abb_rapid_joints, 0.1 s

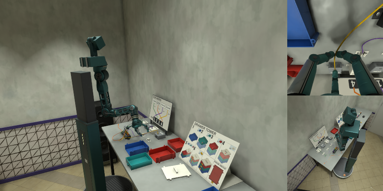R joints 58 -3 108 -29 -87 -96, 241 -305 77, 28 -10 -96, 74 66 15, 42, tips 0 -10 153, 9 5 152, -58 33 152. Torso joints 781. Base. Camera -809 -1590 825, 64 74 -23, 75 -66 -6
MoveAbsJ [57.7,-2.9,108.0,-29.2,-87.0,-96.1], vmax, fine, tool0;
g_MoveTo 42.0;
Set_thumb [0.0,-10.5,152.9];
Set_index [9.2,5.3,152.4];
Set_middle [-57.8,33.4,152.1];
Set_torso [781.4];
Set_base [0.0,0.0,0.0];

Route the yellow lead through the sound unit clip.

MoveAbsJ [54.9,-0.5,104.3,-33.1,-90.4,-96.0], vmax, fine, tool0;
g_MoveTo 41.9;
Set_thumb [0.0,-10.4,152.8];
Set_index [8.9,5.4,152.4];
Set_middle [-56.9,33.0,152.1];
Set_base [-0.2,0.0,0.0];
